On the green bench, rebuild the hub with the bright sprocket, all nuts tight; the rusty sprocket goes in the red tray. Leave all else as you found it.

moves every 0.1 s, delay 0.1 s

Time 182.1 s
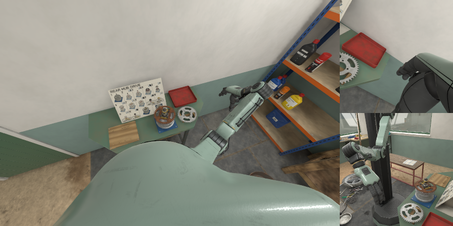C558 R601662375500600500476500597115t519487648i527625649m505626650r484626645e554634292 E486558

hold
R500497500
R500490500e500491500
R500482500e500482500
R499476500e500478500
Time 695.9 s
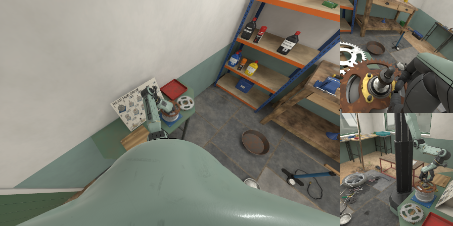C558 R500705383505599513595500468001t523541629i524569631m508554578r487551569e488647298 E497558

R500498500
R500495500i501496498
R499493499
R497491498500499500500
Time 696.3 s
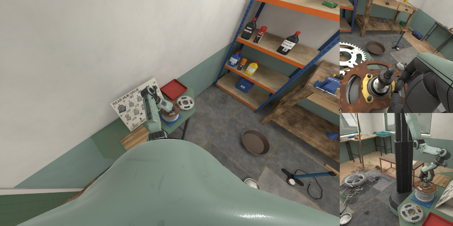C558 R500704383505599513595500468001t522541629i524569631m508553576r486551568e488647298 E497558

R491490495500496500500
R483491492500492500500
R472495488500488500500
R464499486500485500500
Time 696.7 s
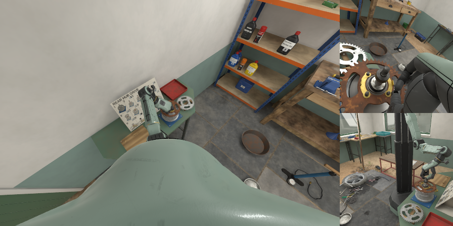C558 R494700380504599514597500477001t522541629i525569631m508553576r486551568e486650292 E497558

R458506487500482500500
R455512491500480500500
R457519495500480500500t501506498i501495498
R462525498500480501500t501506497
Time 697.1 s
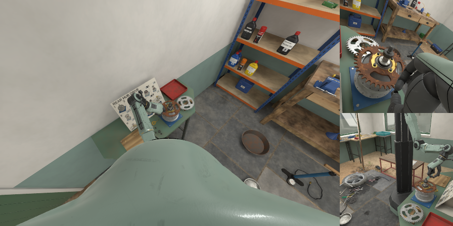C558 R475703375500599514600499505001t522541629i525569631m508553576r486551568e482653284 E497558

R469530500500480501500t501507497i501494497
R475533502500481501500t501508496i501493496
R484536504500482501500t501509496i501492496
R492538507500482501500t501510495i501491495
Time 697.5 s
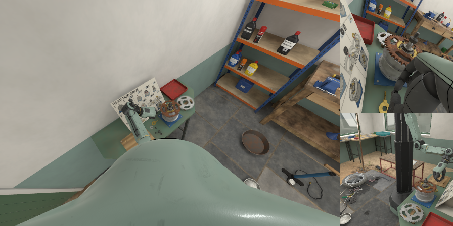C558 R462717376496599513594499534000t523542629i525569631m508553576r486551568e481655280 E497558

R499537509500484501500
R503534510501487501500m500501499
R504529508501490501500
R504523505501493501500
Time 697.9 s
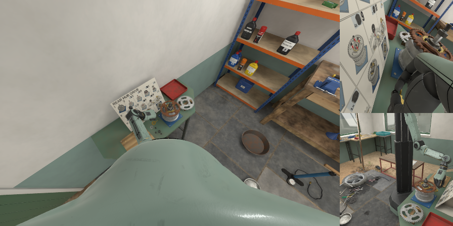C558 R461733379493599511584500554001t523542629i524569631m508554576r486551568e482655280 E497558

R503518503501496501500
R502514502
R501509501
R501506501t501508496i502492496
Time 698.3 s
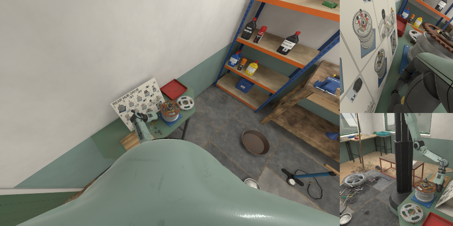C558 R462740380492599511581500559001t523542629i524569631m508554575r486551568e483655282 E497558

R501503500t500506497i501495497
Rt500505498i501496498
Rm500499501
hold
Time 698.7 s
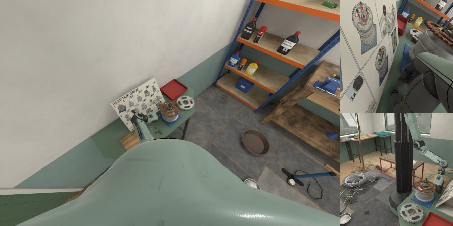C558 R462741381492599512581500558001t522542629i525569631m508554575r486551568e482654282 E497558

Rt500504498i500497498m500500501
Rt500501499i500499499m500501500
Rt500499500i500501500m500501499
hold
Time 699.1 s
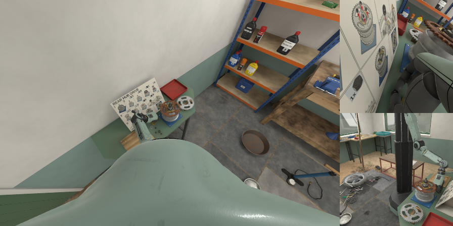C558 R462741380492599512581500558001t522542629i524569631m508554576r486551568e482654282 E497558

Rt500498500i500501500
Rt500496500i499504500m500498505r500498505
Ri499505500m500497509r500499506
Rm500498509r501499506
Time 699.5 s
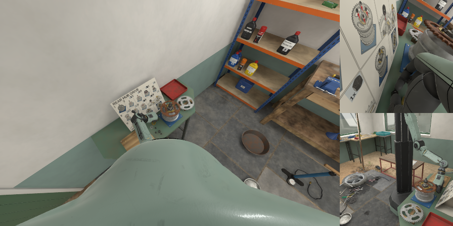C558 R462741380492599512581500558005t522539629i524572631m508553578r486550570e482654282 E497558

Rm499500508r501499506
Rr500499506
Rm500500503r500499504
R500499500m500500502
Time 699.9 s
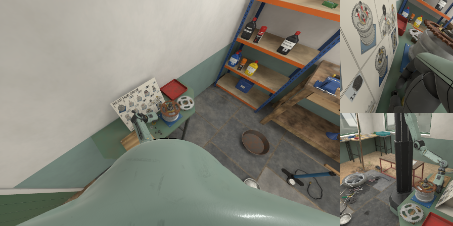C558 R462741380492599512581500558007t522537629i524575631m508552588r486549578e482654282 E497558

R500498500r500500501
R500496500m500501501
R500492500
R499487499
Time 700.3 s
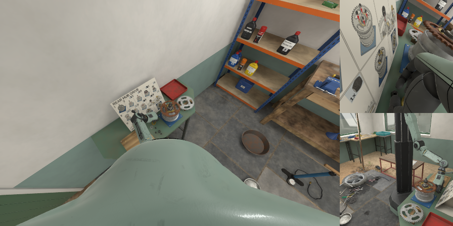C558 R462740380492599512581500558008t522537629i524575631m508552589r486549580e483655281 E497558

R499482497500500499500
R498475493499502499500
R498468489498503499500
R501463487498504499500
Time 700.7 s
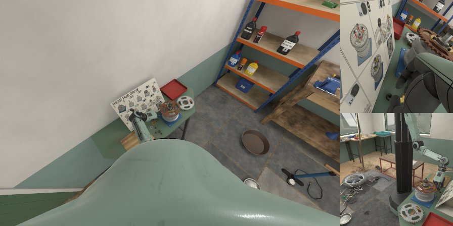C558 R461730378493599511582500557008t522537629i524575631m508553590r486549580e484657277 E497558

R504460485498505499500
R510461487497505499500
R518464491497506499500
R527469495498506498500
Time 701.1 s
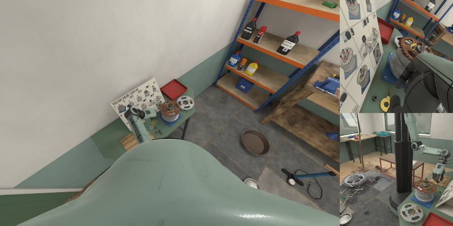C558 R465713372495599509586500551008t522537629i524575631m508553590r486549580e486658273 E497558

R534473497498506498500
R541479497497507499500
R547485497497507499500
R548490500498507499500
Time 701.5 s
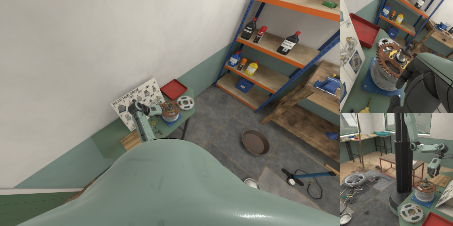C558 R481702370497600506591501542008t522537629i524575631m508553590r486549580e491659272 E497558

R545493504498507499500
R539496510498505498500
R533497516498504498500
R526499519498504498500
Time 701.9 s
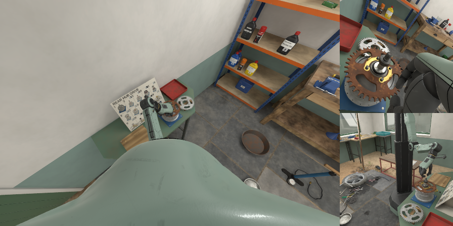C558 R499700373498600503594501534008t522537629i524575631m508553590r486549580e495658276 E497558

R519500520498503499500
R513504516498502499500
R507507511
R503507505
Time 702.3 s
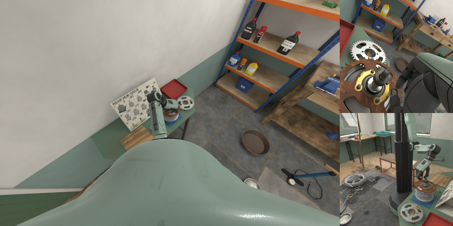C558 R507701380499600499595501530008t522537629i524575631m508553590r486549580e495655284 E497558

R501506501
hold
hold
hold
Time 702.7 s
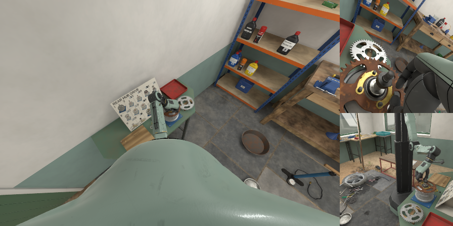C558 R508703381500600500595500530008t522537629i524575631m508553590r486549580e495655284 E497558

hold
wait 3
R500503500
R500506500500501500500
R500508500
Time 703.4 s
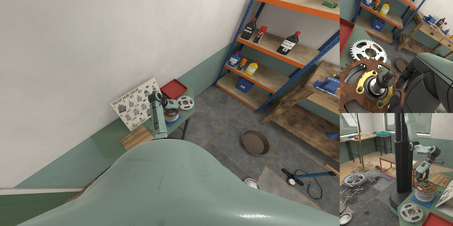C558 R508704381500600500596500530008t522537629i524575631m508553590r486549580e495655284 E497558

R499507500
R500506500
R500504500
R500502500
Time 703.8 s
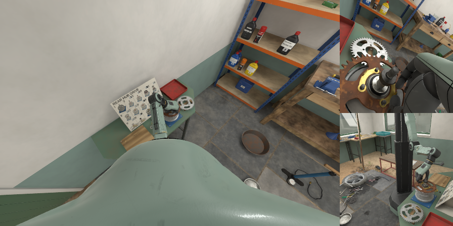C558 R508707381500600500596500529008t522537629i524575631m508553590r486549580e495655284 E497558

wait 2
Rt500502500i500498500
Rt500505500i501495500
Ri501495500
Ri501494500
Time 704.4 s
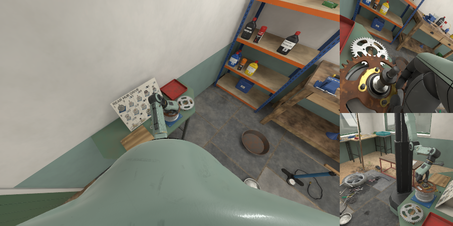C558 R508707381500600500596500529003t522540629i524572631m508553590r486549580e495655284 E497558

Rt500503500i500494500
Rt500498499i500494499
Rt500500498i500498498
Rt501504497i501497497m500500497r500500498
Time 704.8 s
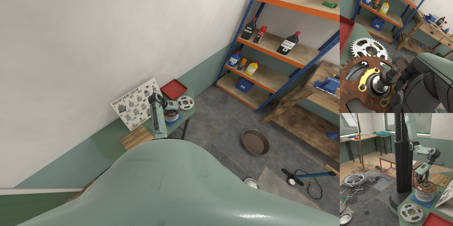C558 R508707381500600500596500529001t522540630i524567632m508553590r486549580e495655284 E497558

Rt501508497i501496497m500499496r500500496
Ri501495497m500500496
Rt500508497i501493497m500500496r500500496
R500498500m500500496r500500497
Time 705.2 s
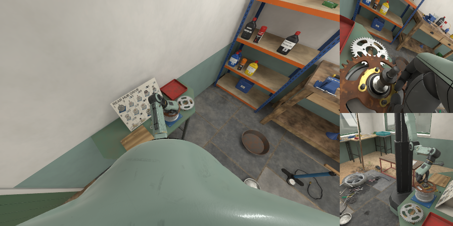C558 R508707381500600500596500529000t522541629i525568631m508552585r486549576e495655284 E497558

R500496500m500500496r500500497
R500495500m500500496r500501497
R500495500
R500493500m500500496r500501497
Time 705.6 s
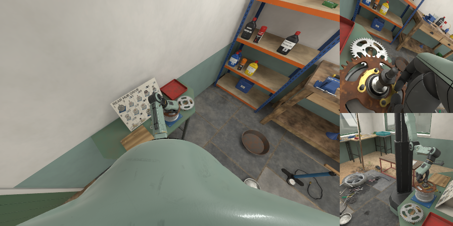C558 R508705381500600500596500529000t522541629i524568631m508553580r486549572e495655284 E497558

R499492499
R494490493500499499500m500501497r500501497
R488488487500497499500
R480488479500495500500
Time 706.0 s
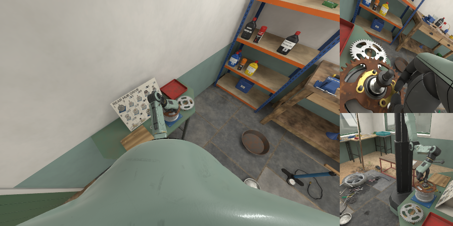C558 R506701379500600500595500531001t522541629i524568631m508553576r486551569e495656281 E497558

R473490472500493501500
R468497468500492500500
R464503466499491500500
R461511468499490500500
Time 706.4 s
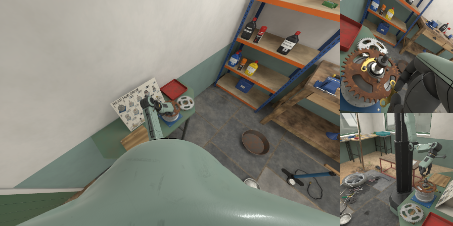C558 R493698367500600501591499541001t522541629i524568631m508554576r486551568e494660269 E497558

R461519470499489500500
R463526473499489501500
R464531475500490501500
R466534476500490501500
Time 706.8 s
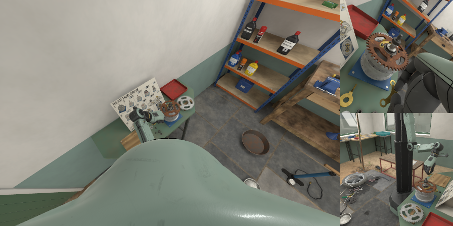C558 R477707354501600500584499555001t522541629i524568631m508554576r486551568e495663258 E497558

R467535477499490501500
R468534478499491501500
R470532480500491501500
R474529482500492501500
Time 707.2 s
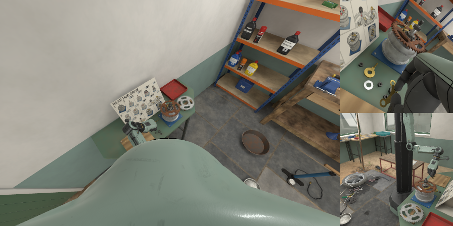C558 R462722344501600500575499566001t522541629i524568631m508554576r486551568e495663253 E497558

R478525484500493501500
R482522488500495501500
R487519491499497501500
R492515495499498501500
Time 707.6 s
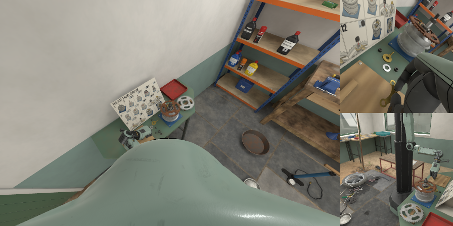C558 R453733338501600500568499573001t522541629i524568631m508554576r486551568e495663252 E497558

R497513498
R500510500
R500506500
R500503500
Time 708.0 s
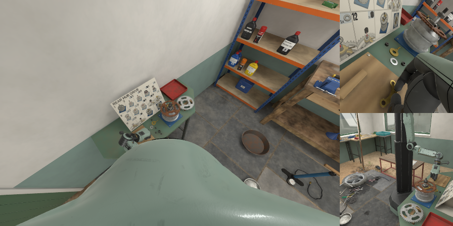C558 R452738337500600500568500574001t522541629i524568631m508554576r486551568e494663252 E497558

hold
hold
Rt500503499i501496498
Rt500500499i500499500
R500499500t500499500i500501500
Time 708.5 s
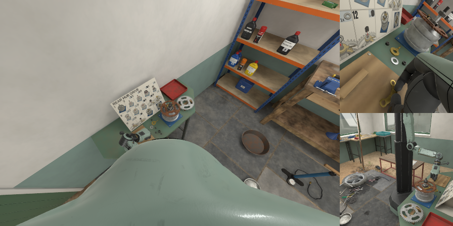C558 R452739337500600500568500574001t522541629i524568631m508554576r486551568e494663252 E497558

Rt500499500
Rt500498500i500502500
Rt500496500i499506500m500499506r500498505
Ri499506499m500498509r500497507
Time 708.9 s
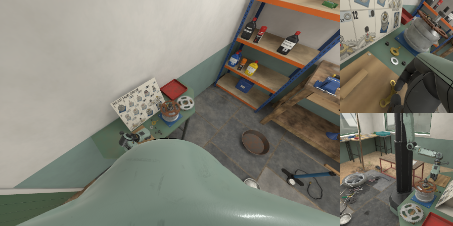C558 R452738337500600500568500574003t522539629i524570631m508553576r486551568e494663252 E497558

Rt500499500m500499510r500498508
Rm500500507r500500506
Rm500501504r500500504
Rm500501502r500500503
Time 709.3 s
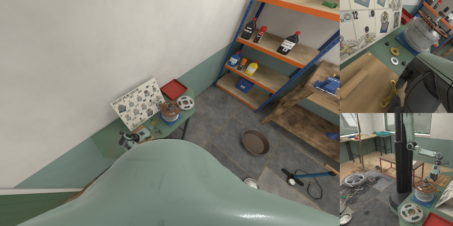C558 R452738337500600500568500574007t522537629i524575631m508552587r486548577e494663252 E497558

Rm500500502
R500498500
R500494500
R501489500500499500500
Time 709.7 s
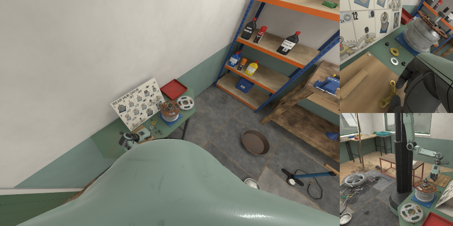C558 R452737337500600500568500574007t522538629i524575631m508552590r486548580e494663252 E497558

R502485501500498500500
R504479504500494500500
R507473508500488500500
R511468512500483500500
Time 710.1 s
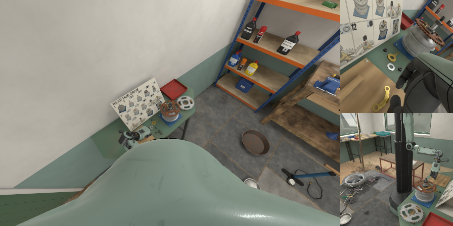C558 R453728339500600500560500580007t522538629i524575631m508552590r486548580e498664249 E497558

R514463514500479500500
R515461515501476500500
R514461516501476500500
R514461515500477500500
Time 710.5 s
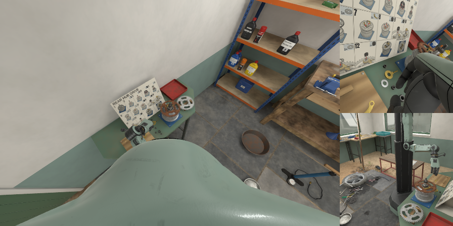C558 R459711345500600500529500596007t522538629i524575631m508552590r486548580e503664244 E497558

R514461515500477500500
R515462515500476499500
R514463516501477499500
R513465515500478500500
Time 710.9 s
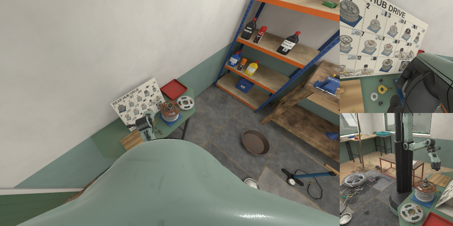C558 R466694352500600500493500600007t522538629i524575631m508552590r486548580e502664246 E497558

R512468513500480500500
R511472511500483500500
R509478509500486500500
R507484508500489500500
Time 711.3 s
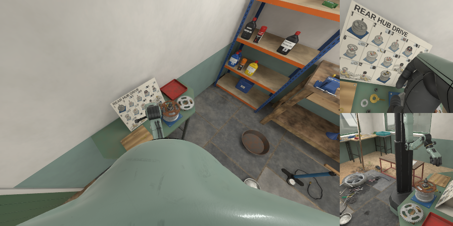C558 R471681357500600500467500594007t522538629i524575631m508552590r486548580e501663255 E497558

R505490506500492500500
R504496504500494500500
R502501502
R501503501500499500500
